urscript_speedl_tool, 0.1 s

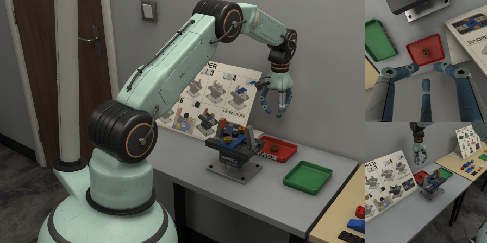R 303 619 1312, 1 100 1, -4 -1 100, 36, tips 0 -26 146, 23 13 146, -22 13 146. Base. Camera 1562, -1 44 90, 100 3 0

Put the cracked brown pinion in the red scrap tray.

halt
